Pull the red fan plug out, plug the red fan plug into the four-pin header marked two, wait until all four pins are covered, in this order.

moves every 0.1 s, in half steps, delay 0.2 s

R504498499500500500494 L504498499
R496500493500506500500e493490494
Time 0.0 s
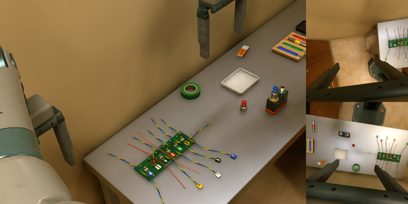C542 R531657475500600500429500430128e606621501 L433654367500600500571500570128e475586292

R484502481500518500488e489476489
R468506463500530500500e477458477 L502496501
R452510446500540500482e464442466
R441514435500546500500e451446458
R434516429499548502495e438462455
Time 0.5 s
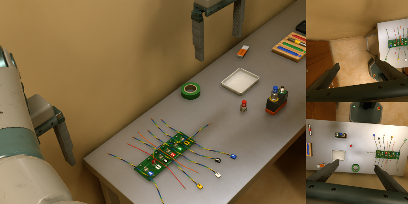C542 R528658472501600500422500438116e605618499 L433654367500600500571500570128e475586292

R434520429499550502500e431480455
R434524429499550502494
R434526429499550502500
R434528427499550502494
R434532427499550502500 L504498499
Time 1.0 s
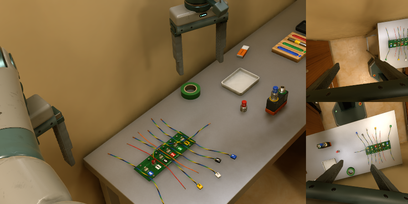C542 R514662458501600500405501468099e593610490 L433654367500600500571500570128e475586293

R436536429499550502494
R437542432499548502500
R439544432499548502495
R441550435500548500500
R442556437500550500494
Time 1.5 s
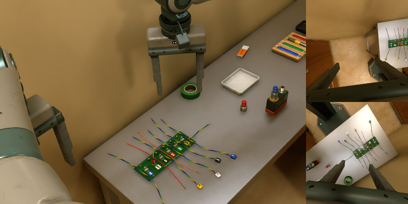C542 R500670443500600500400500502082e579611480 L433654367500600500571500570128e475586293

R445562440501550502500e440522447
R451566444501550502494e445524450
R456572449501550502500
R460578454499550502500
R465580462499550502500
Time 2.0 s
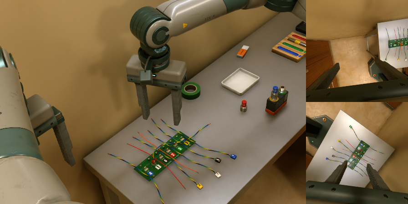C542 R489682431501600500407501537070e566615470 L433654367500600500571500570128e475586293

R471578468499548502500
R479568476499544502500
R488552484499536502500
R496532491499524502500
R499516496
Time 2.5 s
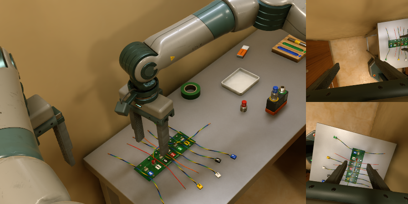C542 R482698424500600500425500566070e558622463 L433654367500600500571500570128e475586293

hold
hold
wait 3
R506496500
hold
hold
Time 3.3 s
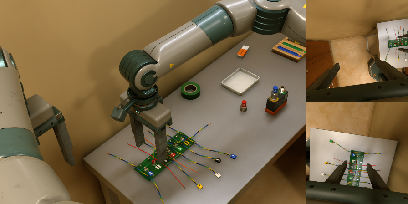C542 R481701423500600500430500571070e557624462 L433654367500600500571500570128e475586293

hold
R504498501500500500473
R504506501
R506514500500500500460
R506528500
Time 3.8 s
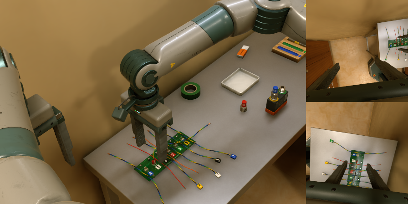C542 R482701423500600500430500571055e557624462 L433654367500600500571500570128e475586293

R504536499
R504538501
R504534501502500501500
R504524501
hold
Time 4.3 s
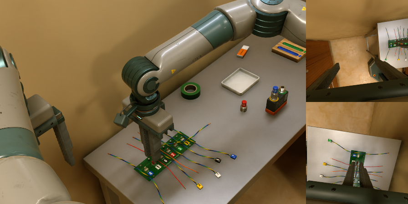C542 R482706423500600499430500571015e557627463 L433654367500600500571500570128e475586293

R502506499
hold
R502500501500500500485
hold
hold
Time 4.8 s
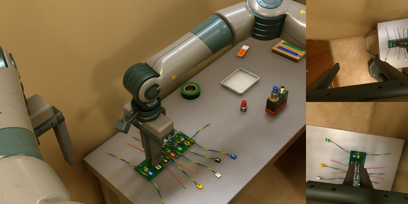C542 R482710423500600500430500571015e556629463 L433654367500600500571500570128e475586293

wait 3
R504494499
R504490499
R504486499
R504480499
R504476499
R504474501
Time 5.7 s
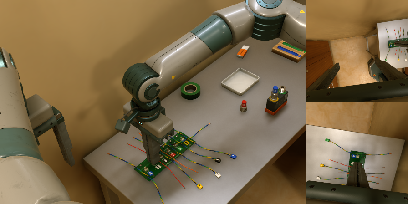C542 R482710423500600500430500571004e557629463 L433654368500600500571500570128e475586293

R511476507
R517480515
R530484527
R542490538
R546496543
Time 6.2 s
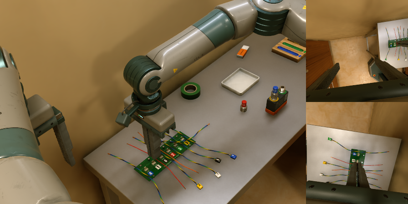C542 R483705425500600500430500571004e558626464 L433654367500600500571500570128e475586293

R545502541
R535506532
R525510521
R514510510
R507510504
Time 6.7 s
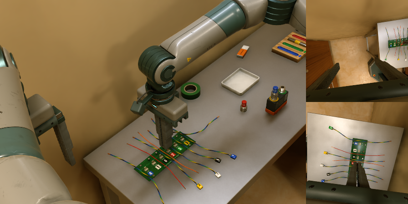C542 R491705432500600500430500571004e565625472 L433654368500600500571500570128e475586293

hold
hold
hold
hold
R504500501
hold
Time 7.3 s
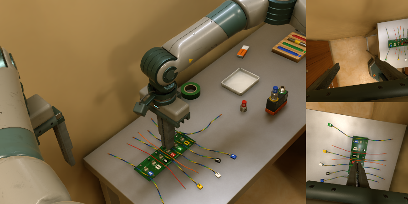C542 R492707433500600500430500571004e566626474 L433654367500600500571500570128e475586293

R504504501
R502504501
R502508501
R502508501e495502495
R504510501
R504512501
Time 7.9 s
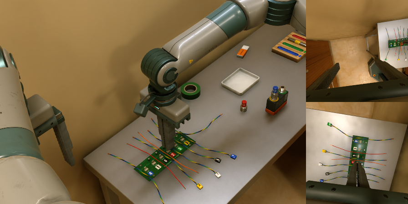C542 R492708433500600500430500571004e566627474 L433654367500600500571500570128e475586293

R504514501
R504516501
R504518501
R502518501
hold
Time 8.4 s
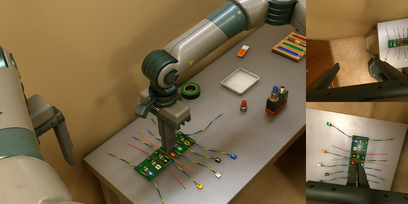C542 R492709433500600500430500571004e566626474 L433654367500600500571500570128e475586293

hold
hold
R504506501
hold
hold
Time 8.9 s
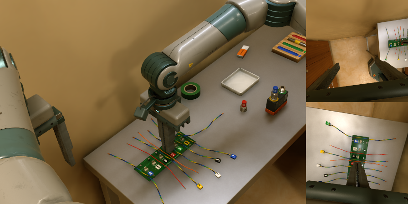C542 R492711433500600500430500571004e565627474 L433654367500600500571500570128e475586293

R504500501
R504496501
hold
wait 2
R504496501500500500512
hold
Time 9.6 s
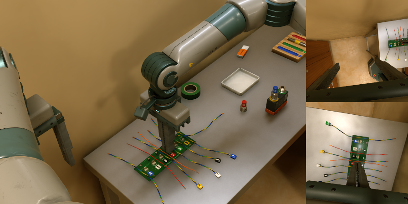C542 R492711433500600500430500571004e565627474 L433654367500600500571500570128e475586293

hold
hold
R502490499500500500540
R502476499500500500540
R504456499500500500540
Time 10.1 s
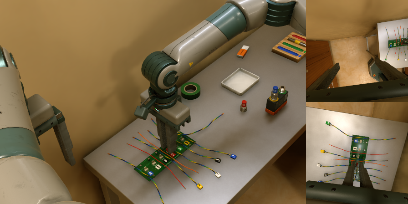C542 R492710433500600500430500571030e566627474 L433654368500600500571500570128e475586293

R506436500500500500540
R513416497500500500540
R519398497500500500536
R531394494
R539400492
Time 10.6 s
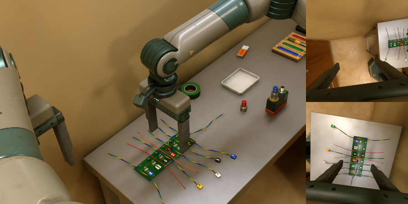C542 R493699433500600500430500571115e567622474 L433654367500600500571500570128e475586293

R546416491500500500500
R543436493
R536458495
R524478496
hold
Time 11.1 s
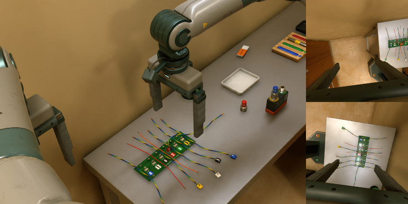C542 R500682432500600500430500571128e573611475 L433654367500600500571500570128e475586293

hold
hold
hold
hold
hold
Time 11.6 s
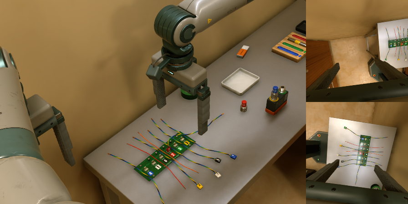C542 R502680431500600500430500571128e575609476 L433654367500600500571500570128e475586293

R502498501
hold
hold
hold
hold
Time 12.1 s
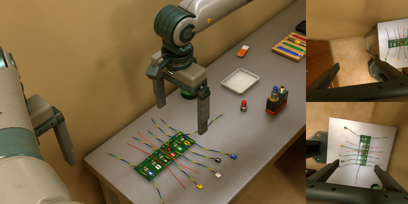C542 R502680431500600500430500571128e575609476 L433654367500600500571500570128e475586293

hold
hold
hold
hold
hold
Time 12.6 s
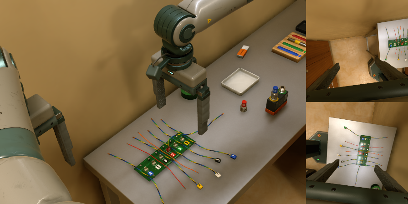C542 R502680431500600500430500571128e574609476 L433654367500600500571500570128e475586293

done
